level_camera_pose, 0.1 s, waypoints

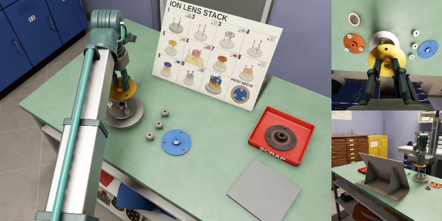R -166 680 653, 0 100 0, 89 -1 -45, 29. Camera 845, -2 78 62, 100 3 0
R459670413500600500589499455029

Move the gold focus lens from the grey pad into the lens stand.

R456674415500600500590500456000
